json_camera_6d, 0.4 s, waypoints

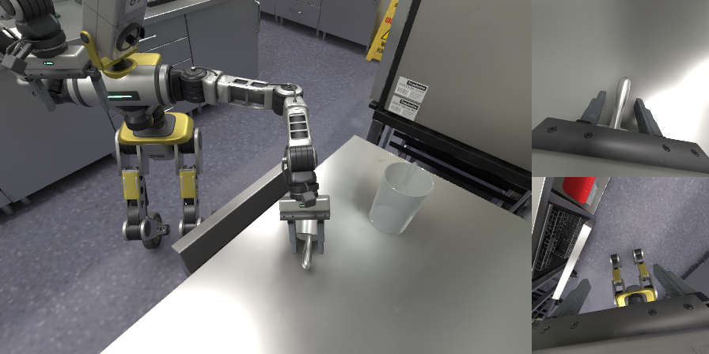R -412 -159 665, -1 69 72, -100 2 -4, 110. L 97 166 707, 8 99 12, -97 5 24, 50. Camera 1558, 1 -69 -72
{"right": {"position": [-0.412, -0.159, 0.665], "rotation": [0.040, 0.722, -0.690, -0.999, 0.021, -0.037], "gripper": 0.110}, "left": {"position": [0.097, 0.166, 0.707], "rotation": [-0.231, 0.135, -0.963, -0.969, 0.051, 0.240], "gripper": 0.050}}

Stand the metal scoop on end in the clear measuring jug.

{"right": {"position": [-0.412, -0.159, 0.665], "rotation": [0.040, 0.722, -0.690, -0.999, 0.020, -0.036], "gripper": 0.110}, "left": {"position": [0.089, 0.167, 0.682], "rotation": [-0.176, 0.559, -0.810, -0.927, 0.183, 0.327], "gripper": 0.050}}
